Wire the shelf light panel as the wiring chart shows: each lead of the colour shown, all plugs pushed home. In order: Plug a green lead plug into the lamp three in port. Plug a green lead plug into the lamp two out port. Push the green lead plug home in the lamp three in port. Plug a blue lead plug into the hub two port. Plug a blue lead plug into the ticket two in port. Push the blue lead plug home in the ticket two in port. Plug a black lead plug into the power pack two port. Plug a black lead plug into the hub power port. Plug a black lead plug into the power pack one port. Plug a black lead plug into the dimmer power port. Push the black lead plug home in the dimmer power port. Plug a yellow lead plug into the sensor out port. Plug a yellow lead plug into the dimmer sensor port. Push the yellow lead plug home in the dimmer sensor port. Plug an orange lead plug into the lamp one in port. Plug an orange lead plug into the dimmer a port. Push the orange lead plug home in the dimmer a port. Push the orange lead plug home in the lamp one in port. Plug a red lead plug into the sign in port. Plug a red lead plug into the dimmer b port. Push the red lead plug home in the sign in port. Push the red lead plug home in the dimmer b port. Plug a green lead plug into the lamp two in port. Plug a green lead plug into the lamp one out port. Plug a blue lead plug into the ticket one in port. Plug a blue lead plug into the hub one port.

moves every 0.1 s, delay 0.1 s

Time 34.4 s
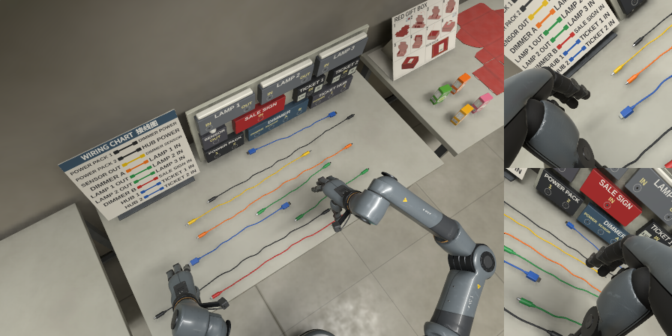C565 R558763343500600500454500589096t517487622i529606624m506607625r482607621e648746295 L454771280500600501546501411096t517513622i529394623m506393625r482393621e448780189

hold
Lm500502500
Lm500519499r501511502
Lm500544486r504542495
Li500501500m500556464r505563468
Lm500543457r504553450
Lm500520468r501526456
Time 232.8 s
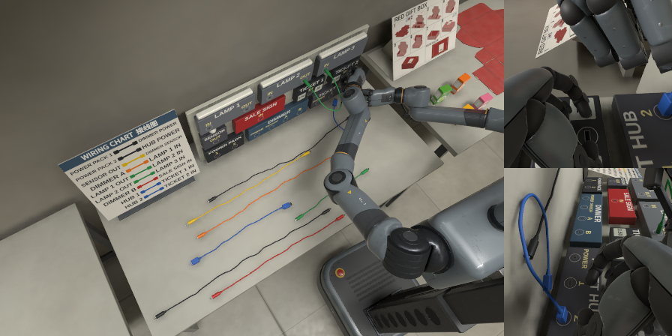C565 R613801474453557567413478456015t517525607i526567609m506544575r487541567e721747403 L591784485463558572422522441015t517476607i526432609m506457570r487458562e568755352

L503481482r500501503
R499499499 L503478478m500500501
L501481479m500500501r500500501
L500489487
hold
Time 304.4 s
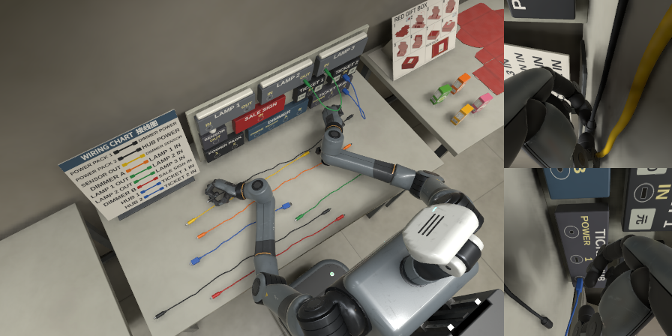C565 R587803450564561547457478587010t517528608i526565609m506544575r487540566e645776363 L457820365433562458565522428000t516466607i525444609m506456570r487460562e511783279

L495501495t502490496i499510495m500500497
L487494490t503485493i499514491m500500497r500499497
L480486485500501500500i499515490m500500497
L477480483t503488495i499512493r500499498
L476480482t503490496i499510495m500499498r500499499
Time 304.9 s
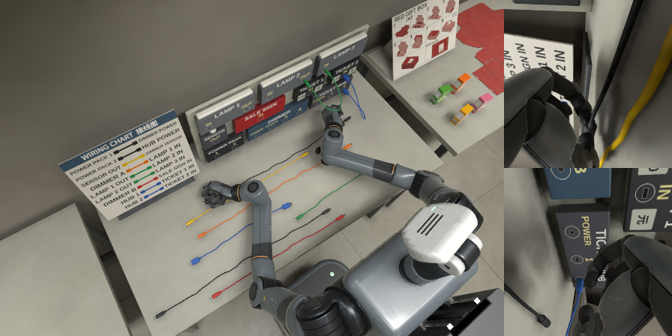C565 R587803450564561547457478587010t517528608i526565609m506544575r487540566e645776363 L452817362433562459565522427000t516466608i525444609m506456565r487459558e509783275

L476483481500501500500t503491496i500509495r500499499
L486486489t502492496i499508495r500499499
L505488502
L513491509
L509495506
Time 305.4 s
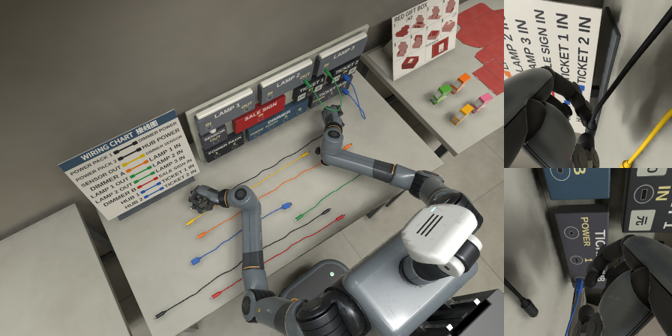C565 R586803449564561547457478587010t517528608i526565609m506544575r487540566e645776363 L444808355433562460564522426000t516466608i525445610m506455564r486457556e505783268

hold
hold
hold
hold
L509500506
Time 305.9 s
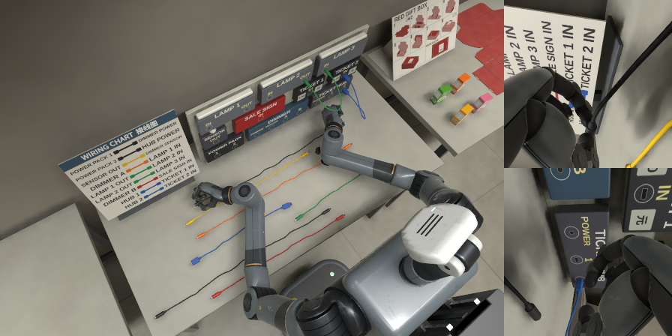C565 R587803450564561547457478587010t517528608i526565609m506544575r487540566e645776363 L446807357432562460564522426000t516466608i525445610m506455564r486457556e505783269

L515500510
L511500507
L504500502
hold
hold
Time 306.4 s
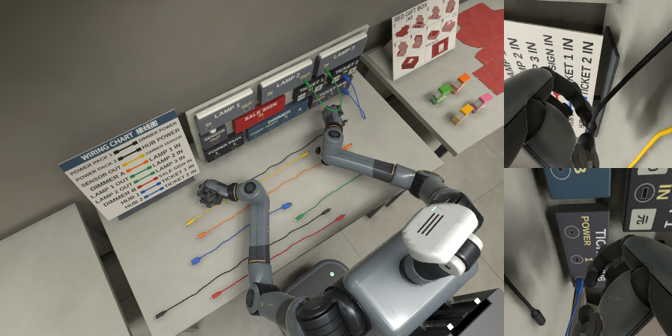C565 R587803450564561547457478587010t517528608i526565609m506544575r487540566e645776363 L451807360432562460564522426000t516466608i525445610m506455564r486457556e507783272

hold
hold
R511501506
R522501512500501500500
R526500514500502500500
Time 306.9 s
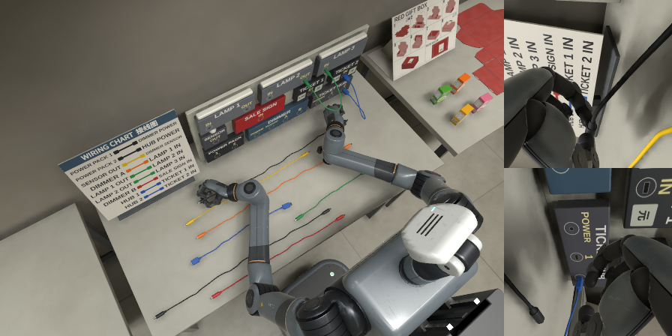C565 R590803451564561547457478588010t517528608i526565609m506544575r487540566e646776363 L450807359432562460564522426000t516466608i525445610m506455564r486457556e507783272

R524500513500502500500
R514500508
R504500502
hold
hold
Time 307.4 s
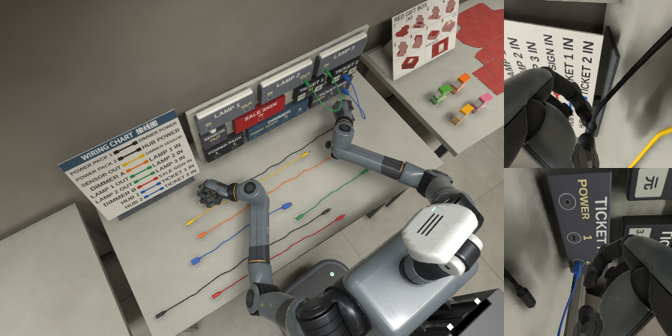C565 R598803456565561545459478588010t517528608i526565609m506544575r487540566e651774362 L450807360432562460564522426000t516466608i525445610m506455564r486457556e507783272

hold
hold
R500514500500501500500e499501501
R499527499
R499530500
R499528500
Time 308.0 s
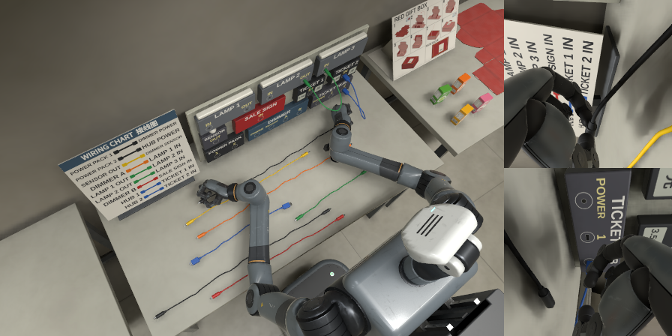C565 R598811456565561545460478589010t517528608i526565609m506544575r487540566e650775362 L450807360432562460564522426000t516466608i525445610m506455564r486457556e507784272

R500522499
R500514499
R500507500
hold
hold
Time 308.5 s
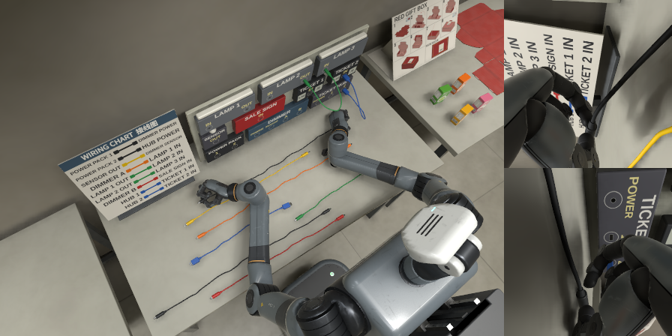C565 R598819456565561545460478589010t517528608i526565609m506544575r487540566e648777361 L450807360432562460564522426000t516466608i525445610m506455564r486457556e507784272

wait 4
R499499499
hold
R500500500
hold
hold
R500502500
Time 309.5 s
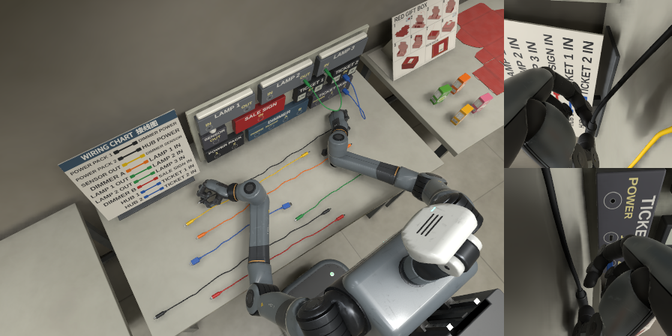C565 R598819456565561545460478589010t517528608i526565609m506544575r487540566e648777361 L450807360432562460564522426000t516466608i525445610m506455564r486457556e507784272

R501505500t500503500i500497500
Rt500505500i500495500
R500501500500501500500
Ri499495500
Ri499495500
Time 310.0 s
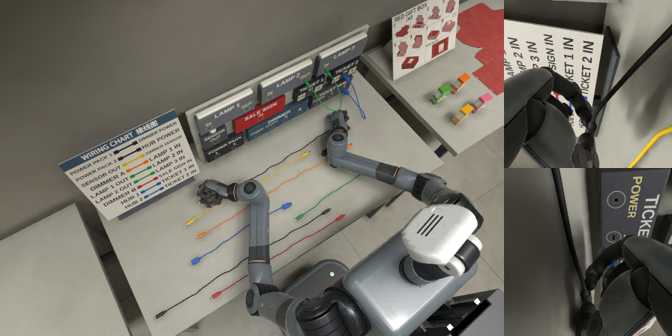C565 R598820456565561544460478589004t517532608i525561609m506544575r487540566e647777361 L450807359432562460564522426000t516466608i525445610m506455564r486457556e507784272

Ri500495500
R501501500t500502500i500495500
Rt500500499i500499499
Rt500502498i500498498m500500499r500500499
Rt501505497i500496497m500500497r500500497
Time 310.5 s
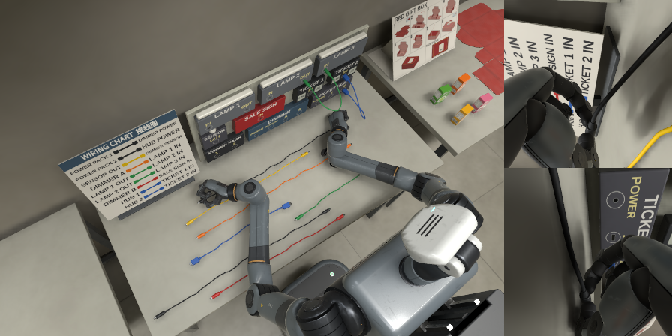C565 R598820456565561544460478589001t517532608i525557609m506544575r487540566e647777361 L450807359432562460564522426000t516466608i525445610m506455564r486457556e507784272

Ri500495497
Rt501505499i500494498m500500497r500500497
Rt501505499m500500497r500500497
Rm500500497
Rt501506498i500494497m500500497r500500497
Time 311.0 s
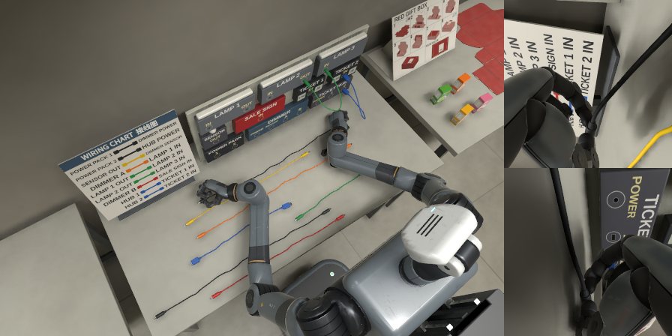C565 R598820456565561544460478589000t517534607i525556609m506544570r487540562e647777361 L450807359432562460564522426000t516466608i525445610m506455564r486457556e507784272

R500500499t501507497i499492496m500500497r500500497 L501499500
R497492493500499500500t502512494i499488493m500500497 L504492497500502500500e496499493
R494482485t503515493i499486491m500500497r500501498 L508485493500505500500
R494472477500498500500t502511495i499489493m500500497r500501498 L514479488500507500500
R496466471500496500500t502506498i500493496 L519477485500509500500
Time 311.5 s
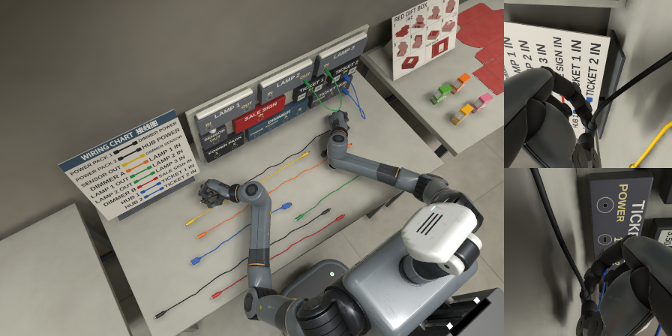C565 R596815451565562545459478589000t517534607i525556609m506544566r487541558e649777360 L453802358430562463560522423000t516466608i525445610m506455564r486457556e506784269

R500464468500494500500t502507497i499492495m500501498r500501499e526495492 L523478482500511500500t503492496i499509494
R506464468500492500500t502509496i499491494 L526482480500512500500t503490496i499510494
R512465469500489500500t502510495i499489493r500501499 L528485479500513500500t503489495i499511493
R518467471500486500500t503512494i499488492 L529487478500514500500t503487494i499513492
R522472475500484500500t503513493i499487491 L527490478500514500500t504485493i499514490
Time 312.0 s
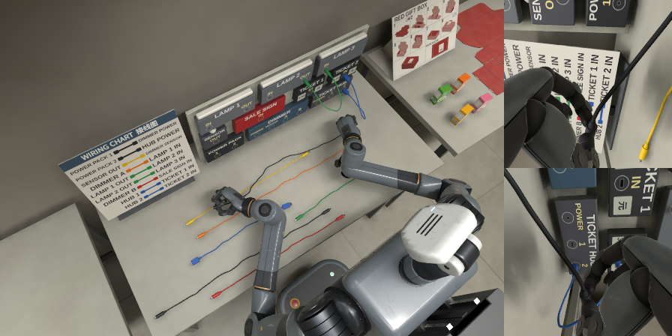C565 R598796435556562555445478580000t516534607i525556609m506545563r486542557e664774354 L467792348424562481540522411000t516466608i525445610m506455564r486457556e506786251

R525478480500484500500t503515493i499485490 L525492480500513500500t504484492i499515489e499493464
R526485486500484500500 L522494483500511499500t504486493i499514490e498492470
R525491491500484500500t503513494i499487491 L518494486499509499500t503490496i499510494
R521496495500486500500t504514493i499486490e532460478 L513495489499506500500t503492497i500508495m500500499
R517499498501489500500i499485490 L509496493500504500500
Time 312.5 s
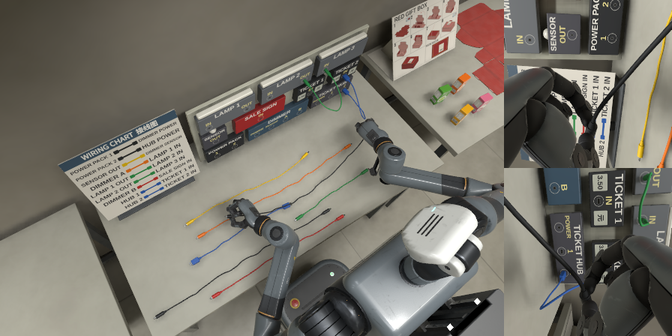C565 R611787426536562570423478560000t516534607i525556609m506545563r486542556e691754341 L479788339422562498520522404000t516466608i525445610m506455563r486457556e506783233

R510500499500494500500t504513494i499487491 L504498497
Rt503508496i500491494r500501500
Rt502506497i499493495 L499500500500500500500
hold
hold
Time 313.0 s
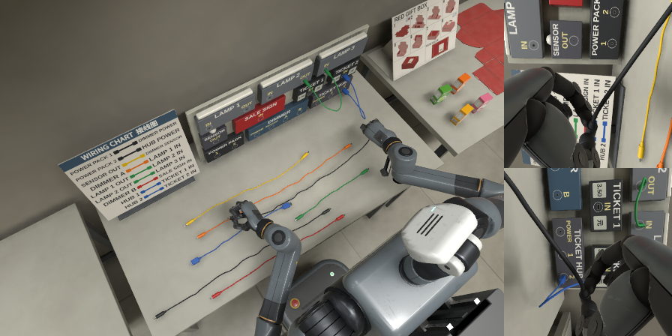C565 R614787426530562572418478553000t517534607i525556609m506545563r486543556e697746336 L481787338422562500518522404000t516466608i525445610m506455563r486457556e506782230

hold
B496500497
B484500488
B468501476
R504498496501500500500 L504497497 B456501466
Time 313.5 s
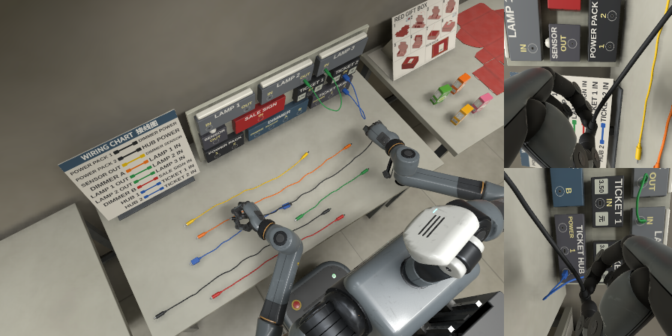C565 R619787423532562571420479556000t517534607i525556609m506545563r486543556e699746333 L484788337422562501516521404000t516466608i525445610m506455563r486457556e508782228

B451502463
B452502465
B460501472
B474500484
R497501503 L497502502 B490500496
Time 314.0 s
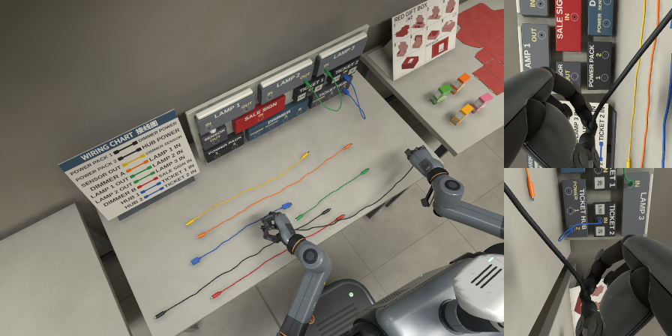C565 R653786396541562567427477565000t517534607i525556609m506545563r486543556e719746298 L508786329422562512503522403000t516466608i525445610m506455563r486457556e516782220

B501500508
B505500521
R498501502 L499501501 B507500535
B508500548
R499498499500499500500 L499499497 B510501558
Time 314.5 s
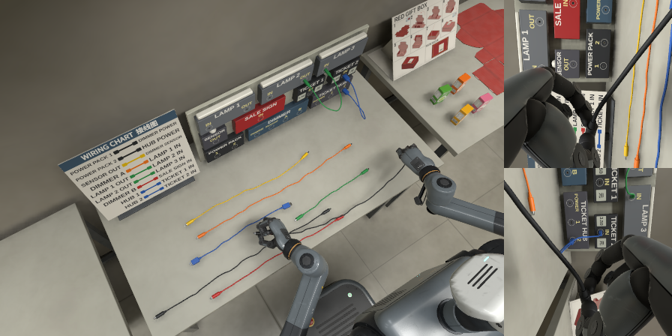C565 R641787401536562570423478560000t517534607i525556609m506545563r486543556e717746302 L501787323422562506510522403000t516466608i525445610m506455563r486457556e518782214

R498499500 B511501566
B512501570
B513501573
Lt501492496m500500501 B513501573
B513501571
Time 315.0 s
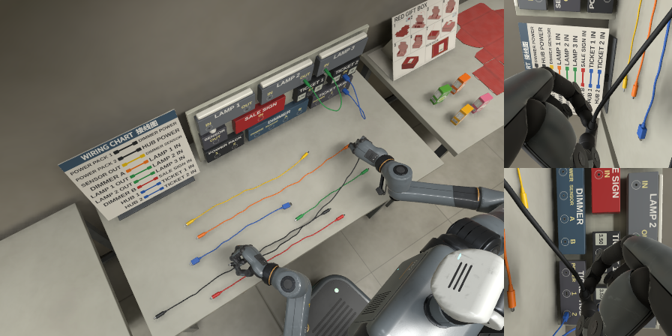C565 R595787408516562577410478537000t517534607i525556609m506545563r486543556e696746332 L481787297423562485535522409000t516466608i525445610m506455563r486457556e525781197

B512501565
R500500500 B510501557
B508501547
B506501536
R502499500 L501500500 B504500523
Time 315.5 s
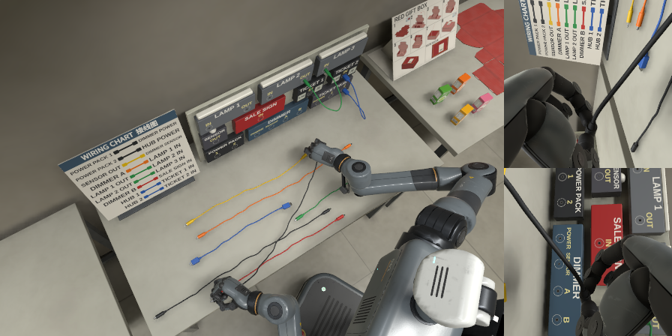C565 R556787405499562579404478516000t517534607i525556609m506545563r486543556e669746355 L469787271428562469554522419000t515466608i525445610m506455563r486457556e535781183

L501500501
R502500500 L501499502 B502500494
L501499501 B504500480
B507500465
R500501501 L499501502 B509500451
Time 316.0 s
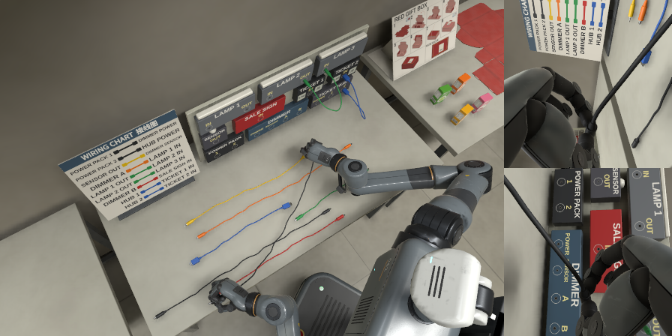C565 R556787406499562579404478517000t517534607i525556609m506545563r486543556e666746357 L468787273428562469554522419000t515466608i525445610m506455563r486457556e535782183

R501501501500501500500 B511500440
R502500501 B513499433
L501499500 B514499428
B515499426
B514499428
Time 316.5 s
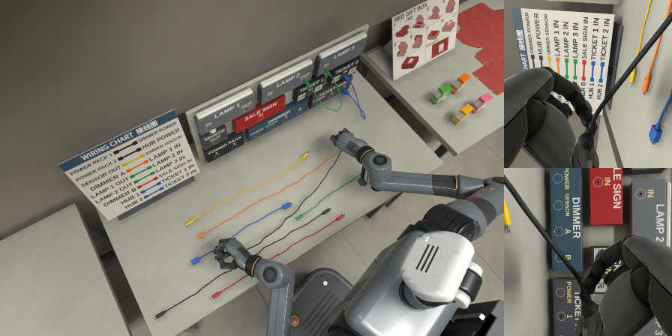C565 R588787417519562576411478540000t517534607i525556609m506545563r486543556e682746343 L471787309423562487533522408000t515466608i525445610m506455564r486457556e515782203

B513499433
B512499441
B510500452
B507500465
R499500500 B504500480
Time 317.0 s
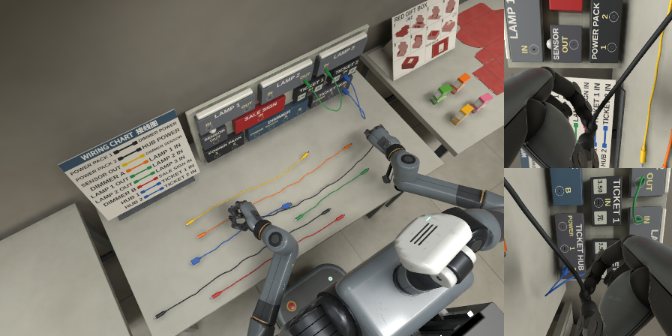C565 R619787420535562570422478559000t517534607i525556609m506545563r486543556e695746325 L481787340422562504512522403000t515466608i525445610m506455564r486457556e500782229

hold
R499499499 L499500498
hold
R499500500
Rt502506498i499492495
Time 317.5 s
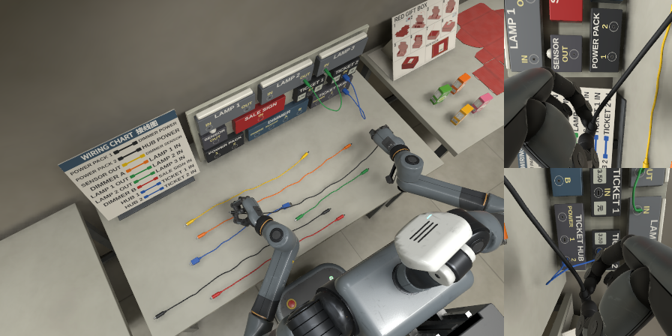C565 R622787419537562569423478560000t517534607i525556609m506545563r486543556e696746323 L482787343422562506509522403000t515466608i525445610m506455564r486457556e498782233

hold
hold
hold
hold
R495487504500496500500 L500487508500504500500
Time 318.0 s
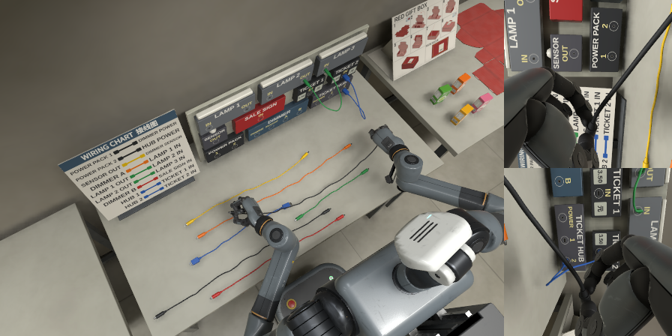C565 R621787419537562570423478560000t517533608i525555609m506545563r486543556e696747323 L482787342422562506510522403000t515466608i525445610m506455564r486457556e498782233

R490475510500491500500 L500473516500508500500
R485473514500487500500 L500468525500512499500
R481476516499484500500 L500469531500515499500
R480483517499482500500 L501475534500516499500t503492496
R480491516500481500500t502508497 L501483534500516500500t503490495i499510493
